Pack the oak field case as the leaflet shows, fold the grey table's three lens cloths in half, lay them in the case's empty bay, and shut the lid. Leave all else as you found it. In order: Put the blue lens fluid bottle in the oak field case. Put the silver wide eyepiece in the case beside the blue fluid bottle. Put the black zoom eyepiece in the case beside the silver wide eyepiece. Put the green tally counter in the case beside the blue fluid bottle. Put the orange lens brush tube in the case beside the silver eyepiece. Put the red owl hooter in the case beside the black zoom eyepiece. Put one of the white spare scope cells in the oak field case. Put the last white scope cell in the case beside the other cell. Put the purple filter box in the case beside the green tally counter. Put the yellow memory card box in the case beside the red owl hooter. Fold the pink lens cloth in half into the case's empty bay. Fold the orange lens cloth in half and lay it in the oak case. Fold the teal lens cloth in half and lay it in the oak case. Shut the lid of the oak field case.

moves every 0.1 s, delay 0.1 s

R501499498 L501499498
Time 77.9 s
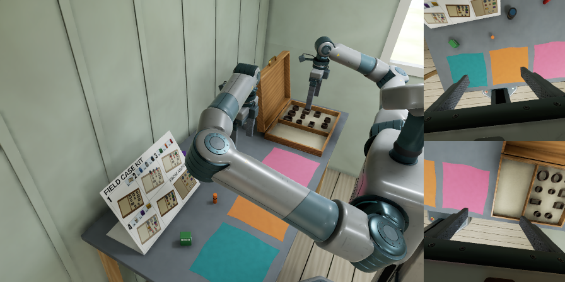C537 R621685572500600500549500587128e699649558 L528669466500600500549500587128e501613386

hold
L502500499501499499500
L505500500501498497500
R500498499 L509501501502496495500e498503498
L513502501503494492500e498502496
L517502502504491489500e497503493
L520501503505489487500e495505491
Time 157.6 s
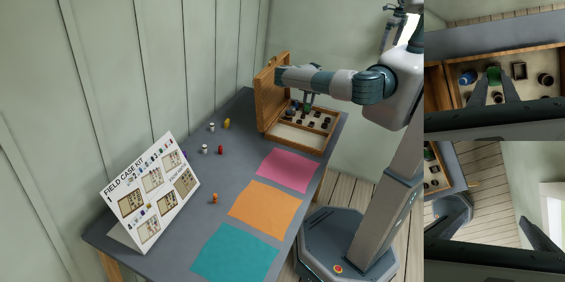C537 R758662691500600500581500559128e823627645 L651748665509599514586500449029e590662593

hold
hold
hold
L500499499500500500513
hold
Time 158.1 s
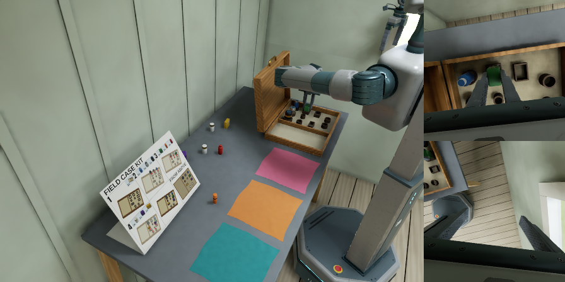C537 R758662691500600500581500559128e823627645 L651749665509599514586500449030e590662593

hold
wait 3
L499495498
L499490497
L499482497
L499475497
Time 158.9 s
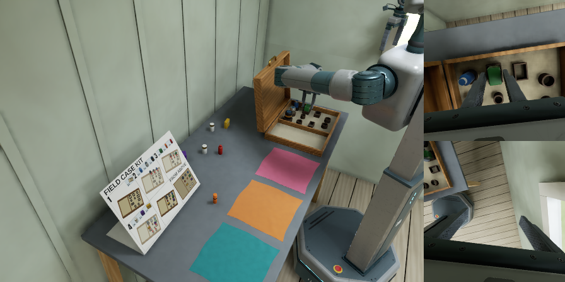C537 R758662691500600500581500559128e823627645 L650748665509599514586500449042e590662593

L497466494501499500500
L493461488500498500500e485476497
L486463474500495500500e474477488
L478470461500492500500e465480479
L472481450500490500500
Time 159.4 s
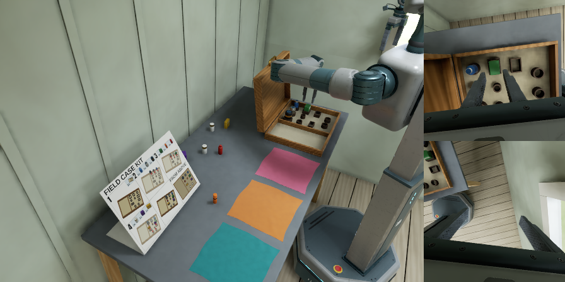C537 R758662691500600500581500559128e823627645 L648735660508599515588500452042e584654591

L468489445500489500500
L467494443500488500500
L466497443500488500500
L465498443499487499500
L464499443499487499500e463498454
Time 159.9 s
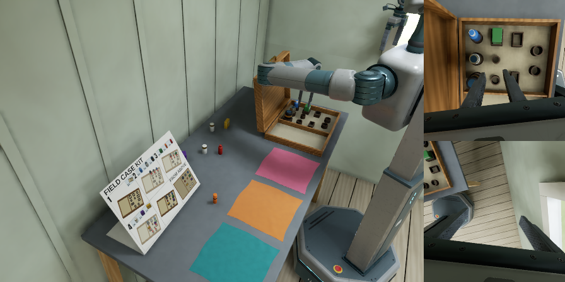C537 R758662691500600500581500559128e823627645 L635730639505598518594501467042e566651577

L462498445500486500500
L462499445500485500500
L460499446500484500500
L460500447500484500500
L458501448500484500500
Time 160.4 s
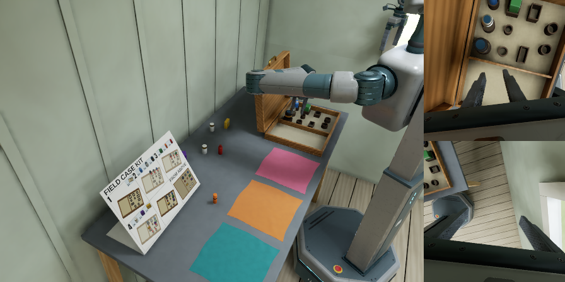C537 R758662691500600500581500559128e823627645 L619730617502598519599500488042e551651556

L458501449500484500500e476497439
L457501449500484500500
L457500449500483500500
L457501449500483500500
L457501449500483500500
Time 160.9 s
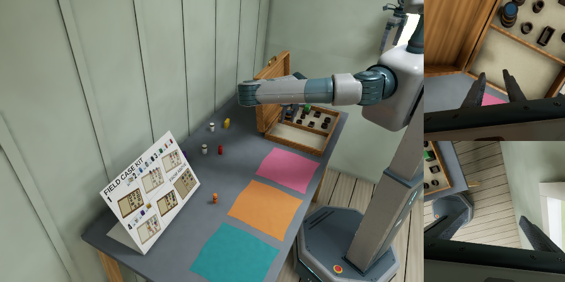C537 R758662691500600500581500559128e823627645 L601730596498598520599500511042e541651529

L457501449501484500500
L457500449501484500500e497488428
L458501448500485501500
L459501448500485501500
L459501448500485500500
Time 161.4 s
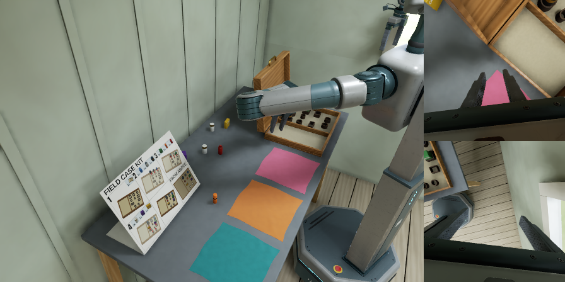C537 R758662690500600500581500559128e823627645 L583731576493598520594500533042e538647499

L459501448500485500500
L459501447500485500500
L459501447500486500500
L459500447500486500500
L459500447500486501500
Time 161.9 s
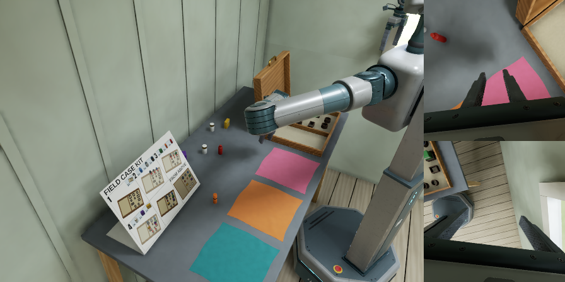C537 R758662690500600500581500559128e823627645 L568732557490598518586500551042e544642469

L460500447500486501500
L460501447500487501500
L460501447500487500500
L461501447500487500500
Re500499501 L460501447500486500500e529487462
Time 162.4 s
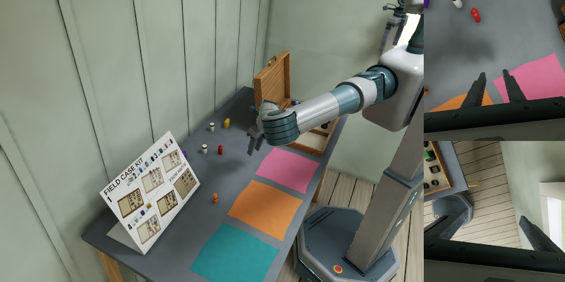C537 R758662690500600500581500559128e822627645 L549732533486598516574500568042e555635446

L460501446500486500500e528490465
L460501446500487500500
L461501446500487500500
L461501446500487501500
L461500447500487501500
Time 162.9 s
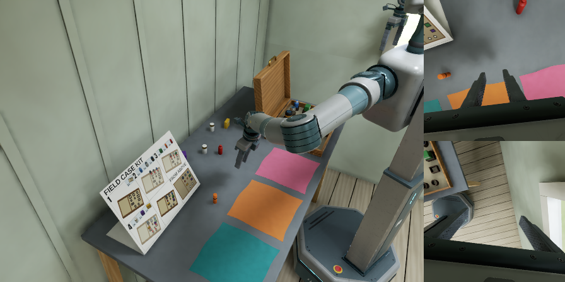C537 R758662690500600500581500559128e822626645 L532733511484598513559499580042e566630431

L461500448500487501500e518494483
L462501449500487500500e513497489
L465505452499489500500e509499492
L468510457499491500500
L472513465
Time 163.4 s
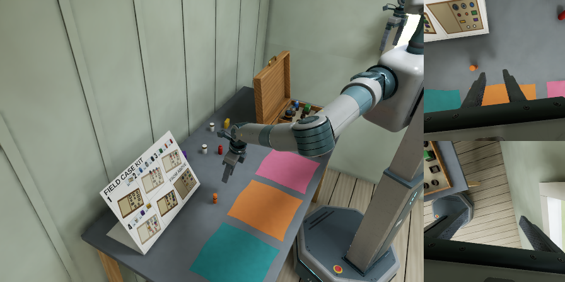C537 R758662690500600500581500559128e822627645 L517734491482598510544499590042e573627425

L476516471500496501500
L482516479
L486514484
L491511489
L494507492
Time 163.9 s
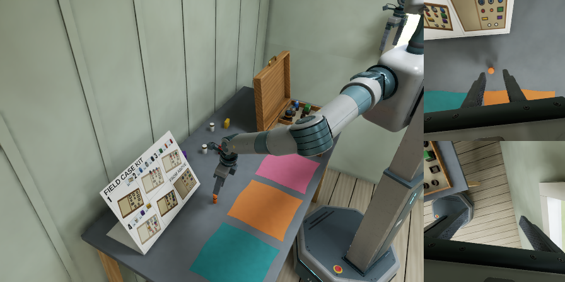C537 R758662690500600500581500559128e822626645 L508741481481598509540499592042e572628426

L497504495
hold
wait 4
L501499500
L502499501
hold
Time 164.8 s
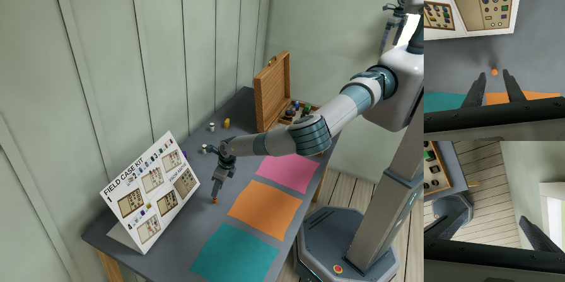C537 R758662690500600500581500559128e822626645 L506742480481598509540500592042e571628426

hold
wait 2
L500501499
L500504499500500500497
L499508500
L499511500500500500497
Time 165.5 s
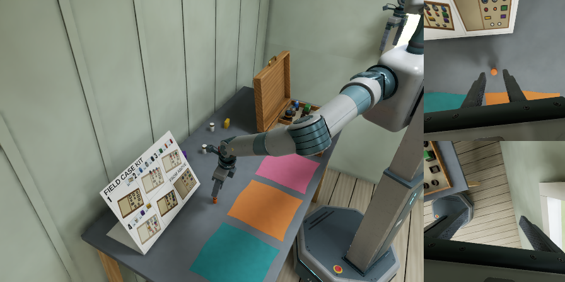C537 R758662690500600500581500559128e822626645 L507743480481598509540500592039e571628427

L498514500
L498516500
L498516501
L498514501
L498511500499500500500
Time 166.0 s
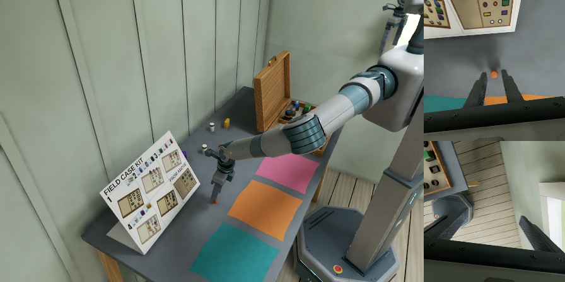C537 R758662690500600500581500559128e822626645 L506749480481598509540499592036e568630430

L499508500499500500497
hold
hold
hold
L501500499500500500496
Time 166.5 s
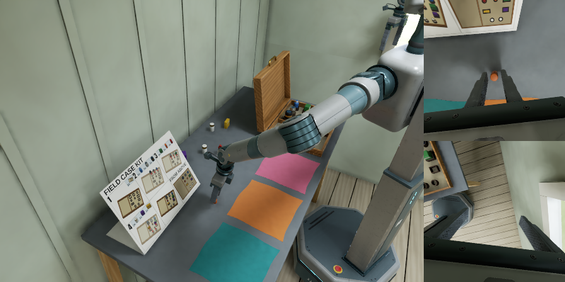C537 R758662690500600500581500559128e822626645 L505752480481598508540500592033e566631432

hold
L501499500500500500496
L500499500
L500499500500500500496
hold
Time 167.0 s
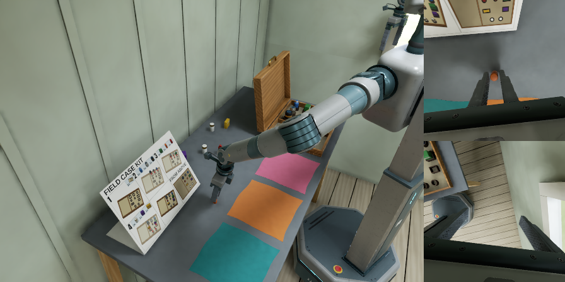C537 R758662690500600500581500559128e822626645 L505752480481598508540500592025e566631432

L501499499501500500496
hold
L501499499500500500496
hold
L501499500500500500496
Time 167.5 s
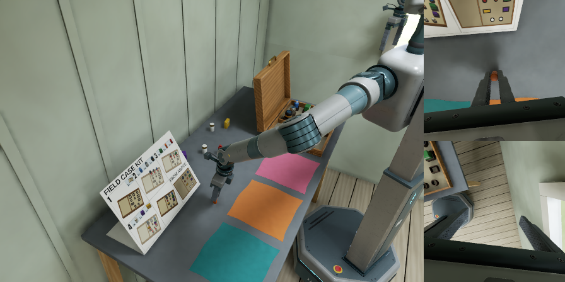C537 R758662690500600500581500559128e822626645 L505752480481598508540500592017e566631432

L501499500500500500505
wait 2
L501496499
L501491500
L501483500e509499490
L502475500e512498488
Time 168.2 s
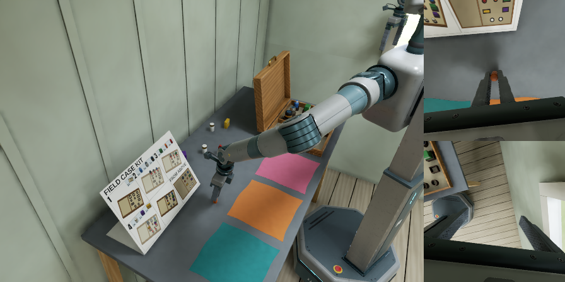C537 R758662690500600500581500559128e822626645 L505752480481598508540500592017e566630432

L504466501
L508460505500501500500
L515458515500503500500
L523461526500504500500
L530472537500506500500
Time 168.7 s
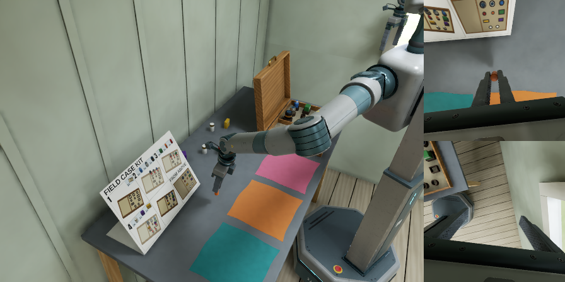C537 R758662690500600500581500559128e822626645 L507738482481598508541500591017e572628426

L536484545500507500500
L538493549500507500500e490504509
L539498551501507500500e486507513
L539499552501507499500e484509514
L540499551501508499500
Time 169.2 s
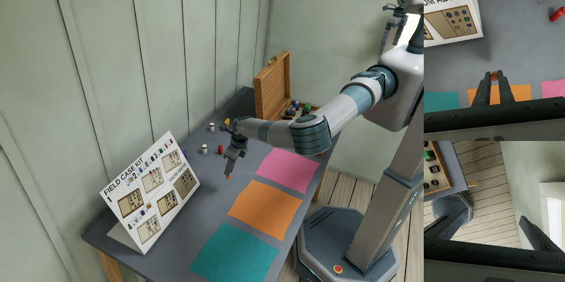C537 R758662690500600500581500559128e822626645 L519731498481598509548501588017e571628427

L540500551500508499500
L540500551500508500500
L540500551500508500500
L540499551501508500500
L540499552501508500500
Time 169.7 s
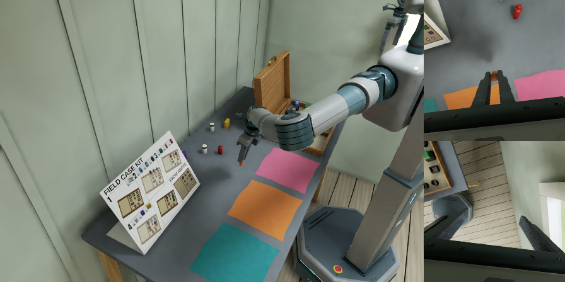C537 R758662690500600500581500559128e822626645 L537731521483598511558501581017e562632436

L540499551501508499500
L540500551500508499500
L539500551500507499500
L540500551500507500500e471516559
L540499550500507500500e473514562
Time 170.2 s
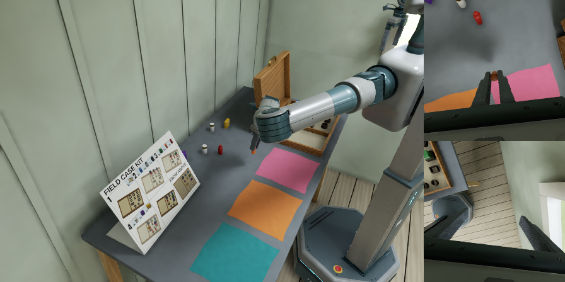C537 R758662690500600500581500559128e822627645 L554731543485598514567500574017e550638454

L541499550501508500500
L541499550500508500500
L541499550500508500500
L541499549500507500500
L542499549501507500500e492515575
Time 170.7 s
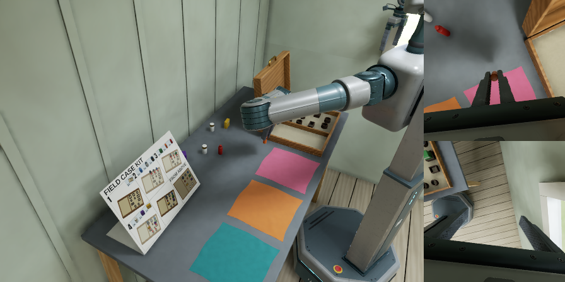C537 R758662690500600500581500559128e822627645 L570731564486598515575501567017e540645481

L543499548501507500500e496513576
L543498548501507500500
L543498547500507499500
L544498547500507499500
L544499546500507500500
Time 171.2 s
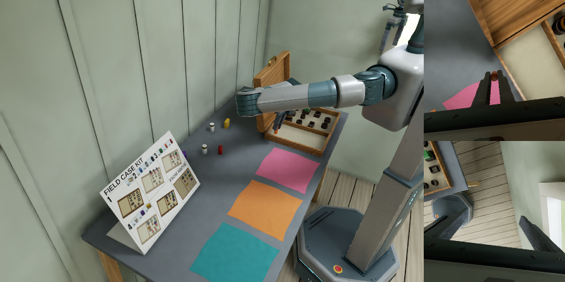C537 R758662691500600500581500559128e823627645 L588731584488598516581500559017e539651512

L545499546501507500500e517509572
L544499546501507500500
L544498546501507500500
L544498545501507500500
L545498545501507500500e530504562
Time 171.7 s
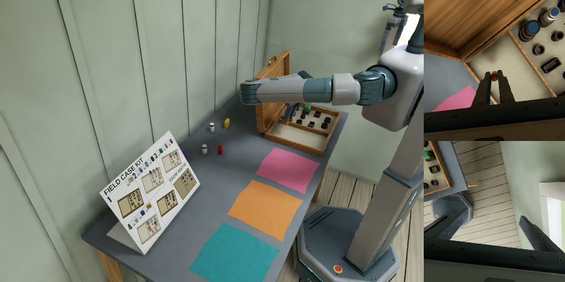C537 R758662691500600500581500559128e823627645 L606731604489598517586501551017e546655542

L545498545501507500500
L544498547500507499500
L542499547500506499500
L540499548501506499500
L538500547501505500500
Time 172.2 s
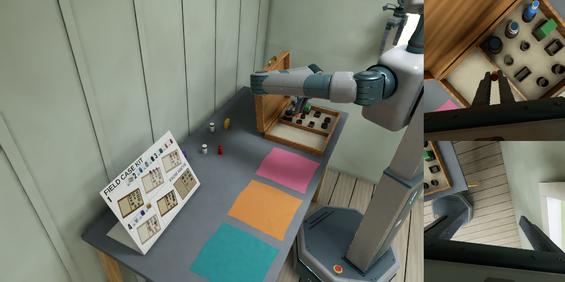C537 R758662691500600500581500559128e823627645 L623731621491598518590501543017e559656566

L533501546501504500500e537501541
L528503542501503500500e535500536
L522506536
L517511530501502500500
L512514522
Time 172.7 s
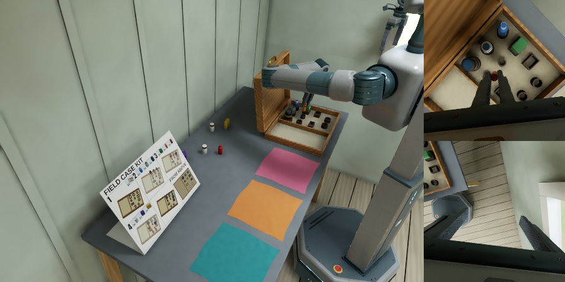C537 R758662691500600500581500559128e823627645 L638732642492598518593501537017e573657582

L508515515
L504513508
L502509504
L501505501
hold
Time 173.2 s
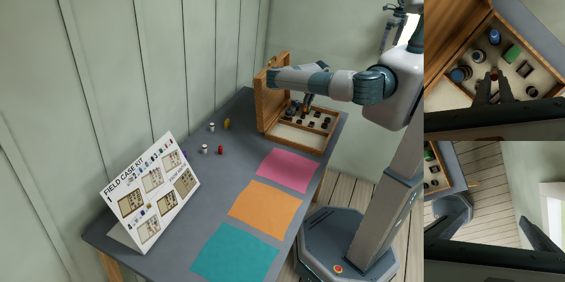C537 R758662691500600500581500559128e823627645 L642738649492598519593500536017e579661586

hold
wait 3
L499499498
hold
hold
hold
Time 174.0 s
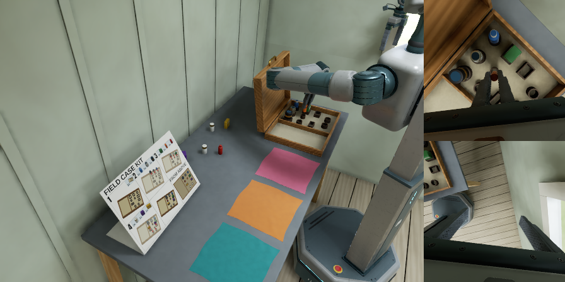C537 R758662691500600500581500559128e823627645 L642738649492598519593500536017e579661585

L499500498
L499502498
L498505499
L498508500
L498510500
L499511499
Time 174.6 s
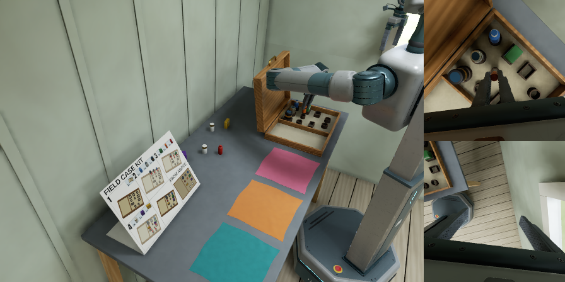C537 R758662691500600500581500559128e823627645 L641740649492598519593500536017e579662585

L500511499
L500511499
L500511499
L500511498
L500511498
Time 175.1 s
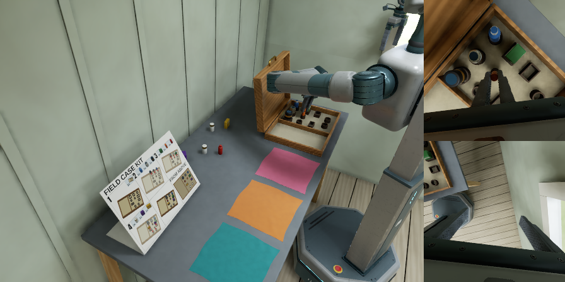C537 R758662691500600500581500559128e823627645 L641745649492598519593500536017e580665585

L500510499
L499508499e502504500
L499506499e502501501
hold
hold
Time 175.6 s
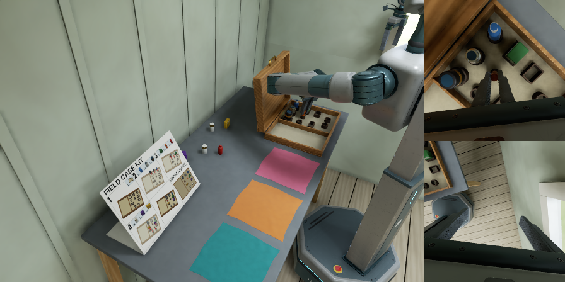C537 R758662691500600500581500559128e823627645 L641749649492598519593500536017e580667584

hold
hold
L500499499500500500513
hold
hold
hold
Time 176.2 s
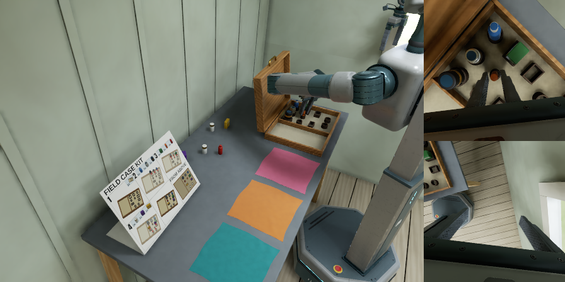C537 R758662691500600500581500559128e823627645 L641750649492598519593500536030e581667584

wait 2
L500495498
L500491498
L500483498
L500476497
L500467495
L497461490
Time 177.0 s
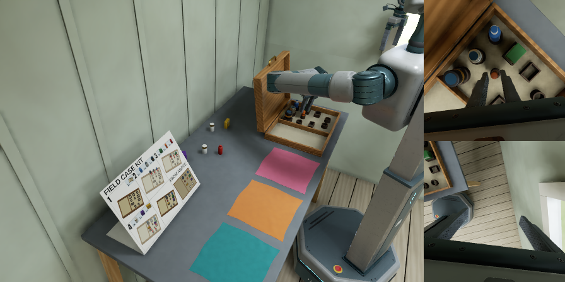C537 R758662691500600500581500559128e823627645 L641744649492598519593500536030e580665584

L490462478500498499500e480478491
L480468465500497500503
L472478454500496500500
L467486449500495500500
L464493447500495500500
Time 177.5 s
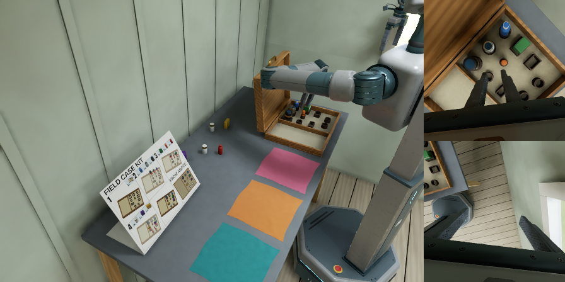C537 R758662691500600500581500559128e823627645 L635731638492598519592500539033e571657579

L462496448500495500500e463496455
L461499448500494500500e464496452
L460499449499494500503
L458500450499494500500
L457500451499494500500
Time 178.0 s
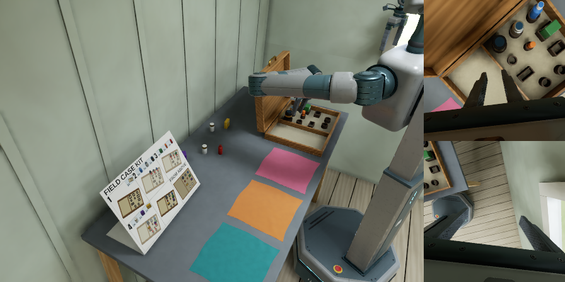C537 R758662691500600500581500559128e823627645 L619730617491598519589499546036e555656560

L457501452499494500500
L457501452500494500500e475493438
L457501452500494500500e478491436
L456501452500494500503e480489432
L456501453499494500500
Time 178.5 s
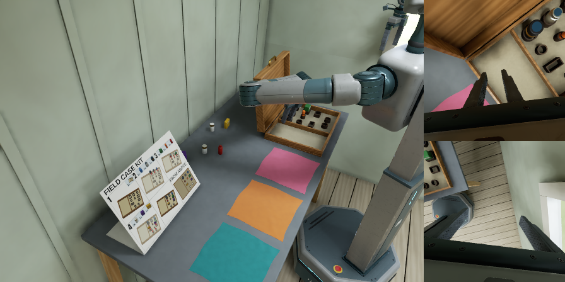C537 R758662691500600500581500559128e823627645 L601730598489598518585499553037e543654535

L454501454499494500500
L452501456499494500500
L450501458500493500500
L448501462500493500500
L446501465500493500503e503485439
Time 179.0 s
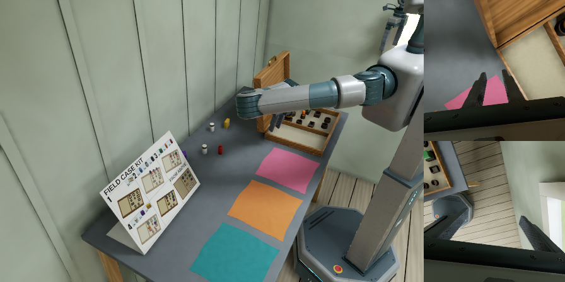C537 R758662691500600500581500559128e823627645 L583731582488598517580499560039e538650505

L444501470500493500500e504482445
L442501473500493501500
L440501478500493501500
L439501481500492501500
L438500485500492500500
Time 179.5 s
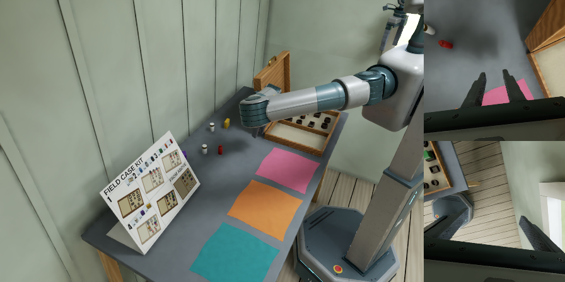C537 R758662690500600500581500559128e823627645 L557732569486598515573499568042e540644482

L438501487500493500504
L438501489500493500500
L440502490500493501500
L445506492500494501500
L451510494500495501500
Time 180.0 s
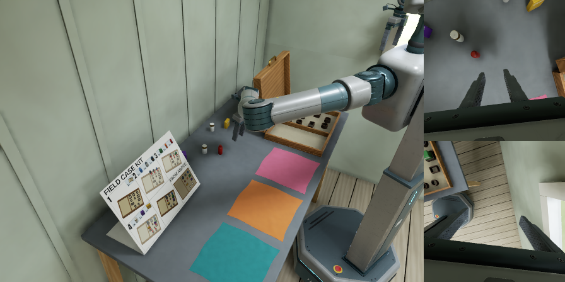C537 R758662690500600500581500559128e823627645 L532733564485598514566499575046e542641474

L459514497
L466516500e497503511
L474516502
L480514502
L487510501
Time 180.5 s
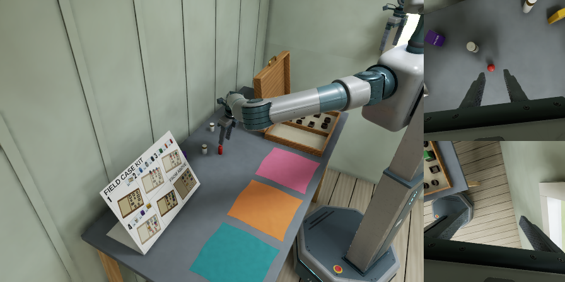C537 R758662690500600500581500559128e823627645 L516739564485598513563499578046e541643477

L492507500
L496503500
L498501500
hold
hold
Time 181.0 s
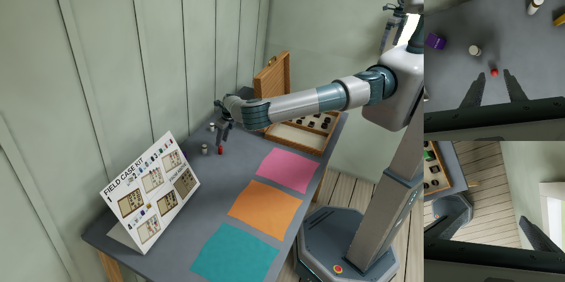C537 R758662690500600500581500559128e823627645 L513742565484598513563500578046e541644478

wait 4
L501499500
hold
hold
L501501499
L500504499
L500508499
